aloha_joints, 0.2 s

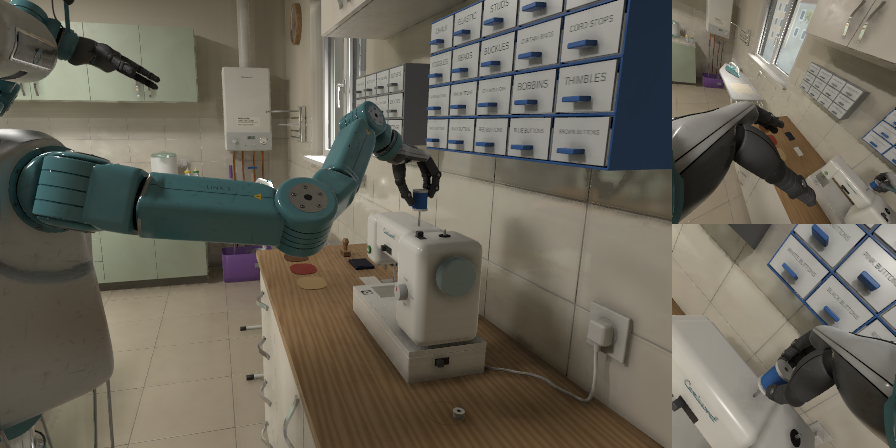R joints 75 51 -38 76 32 -76 36, 642 -500 349, 28 -15 -95, 83 -46 32, 32, tips 15 22 124, 21 70 125, 4 69 125. L joints 131 38 -63 122 -99 90 -35, 381 43 601, 40 -79 -47, -87 -49 8, 96, tips 15 12 123, 21 -106 124, 4 -106 125. Torso joints 371. Camera -305 -847 503, 84 50 -21, 51 -86 0
[2.291, 0.657, -1.100, 2.130, -1.725, 1.566, -0.615, 1.00, 0.015, 0.012, 0.123, 0.021, -0.106, 0.124, 0.004, -0.106, 0.125, 1.316, 0.887, -0.659, 1.320, 0.559, -1.330, 0.626, 0.33, 0.015, 0.022, 0.124, 0.021, 0.070, 0.125, 0.004, 0.069, 0.125, 0.371]

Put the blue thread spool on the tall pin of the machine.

[2.291, 0.657, -1.100, 2.130, -1.725, 1.566, -0.615, 1.00, 0.015, 0.012, 0.123, 0.021, -0.106, 0.124, 0.004, -0.106, 0.125, 1.278, 0.895, -0.656, 1.337, 0.552, -1.308, 0.646, 0.18, 0.015, 0.032, 0.122, 0.020, 0.063, 0.124, 0.004, 0.067, 0.125, 0.371]
